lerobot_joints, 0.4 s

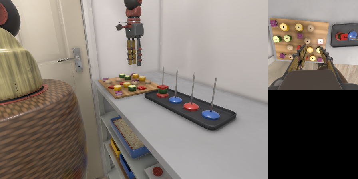R joints -3 12 28 97 -1 43 19, 571 30 153, 0 -1 -100, -26 -97 1, 50. Torso joints 265. Camera -20 -510 279, 69 65 -33, 68 -74 -3
{"j1.pos": -3.4, "j2.pos": 11.5, "j3.pos": 27.9, "j4.pos": 96.6, "j5.pos": -0.7, "j6.pos": 43.5, "j7.pos": 18.7, "grip.pos": 38, "t1.pos": 264.9}

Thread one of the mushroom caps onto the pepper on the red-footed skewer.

{"j1.pos": -13.3, "j2.pos": 16.9, "j3.pos": 29.2, "j4.pos": 93.0, "j5.pos": -0.1, "j6.pos": 40.2, "j7.pos": 28.1, "grip.pos": 38, "t1.pos": 264.9}
